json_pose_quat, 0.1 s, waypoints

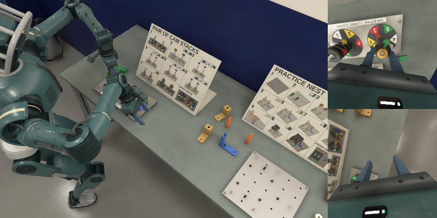R 471 -224 161, 37 -23 -90, -54 -84 -1, 60. L 393 111 128, 0 0 -100, -17 98 0, 40. Base. Camera 362 -827 1038, 18 56 -81, 95 -32 0
{"right": {"position": [0.471, -0.224, 0.161], "rotation": [0.061, 0.935, -0.275, 0.217], "gripper": 0.060}, "left": {"position": [0.393, 0.111, 0.128], "rotation": [0.001, -0.087, 0.996, 0.000], "gripper": 0.040}, "base": [0.000, 0.000, 0.000]}

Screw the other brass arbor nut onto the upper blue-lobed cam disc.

{"right": {"position": [0.470, -0.223, 0.161], "rotation": [0.065, 0.934, -0.278, 0.217]}, "left": {"position": [0.394, 0.112, 0.147], "rotation": [0.001, -0.093, 0.996, 0.000]}}
